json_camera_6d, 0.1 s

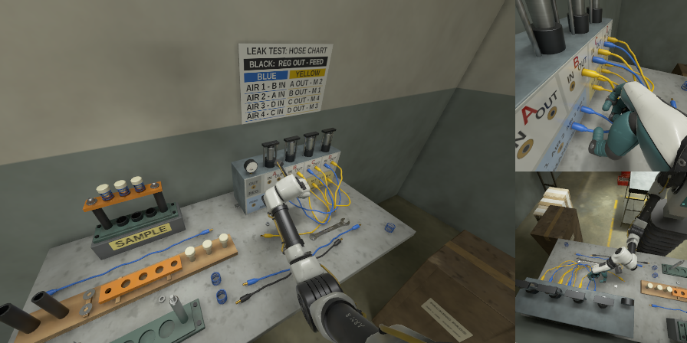R 150 88 828, -22 41 89, 89 -30 35, 18, tips 17 24 106, 17 70 108, 6 43 74, -10 40 66, -21 39 60. Base. Head -22 33. Camera 1499, 1 -83 -56
{"arm": {"position": [0.150, 0.088, 0.828], "rotation": [-0.407, -0.864, 0.298, 0.887, -0.296, 0.353], "gripper": 0.018, "thumb": [0.017, 0.024, 0.106], "index": [0.017, 0.070, 0.108], "middle": [0.006, 0.043, 0.074], "ring": [-0.010, 0.040, 0.066], "little": [-0.021, 0.039, 0.060]}, "base": [0.000, 0.000, 0.000], "head": [-0.385, 0.578]}

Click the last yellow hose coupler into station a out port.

{"arm": {"position": [0.143, 0.062, 0.784], "rotation": [-0.536, -0.813, 0.227, 0.782, -0.378, 0.496], "gripper": 0.018, "thumb": [0.016, 0.024, 0.106], "index": [0.016, 0.070, 0.107], "middle": [0.006, 0.043, 0.074], "ring": [-0.010, 0.041, 0.067], "little": [-0.021, 0.039, 0.060]}, "base": [0.000, 0.000, 0.000], "head": [-0.385, 0.579]}
